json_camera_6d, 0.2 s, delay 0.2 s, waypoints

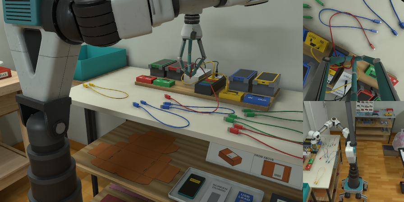R 162 -116 1114, 3 92 39, -84 -19 51, 2, tips 0 -10 198, 4 5 198, -3 5 197. Base. Camera 403, 0 -93 -36
{"arm": {"position": [0.162, -0.116, 1.114], "rotation": [-0.545, 0.340, -0.766, -0.838, -0.194, 0.510], "gripper": 0.002, "thumb": [0.000, -0.010, 0.198], "index": [0.004, 0.005, 0.198], "middle": [-0.003, 0.005, 0.197]}, "base": [0.000, 0.000, 0.000]}

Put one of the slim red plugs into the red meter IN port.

{"arm": {"position": [0.062, -0.157, 1.195], "rotation": [-0.542, 0.419, -0.728, -0.837, -0.194, 0.512], "gripper": 0.046, "thumb": [0.000, 0.020, 0.185], "index": [-0.031, -0.018, 0.175], "middle": [0.029, -0.016, 0.177]}, "base": [0.000, 0.001, -0.001]}
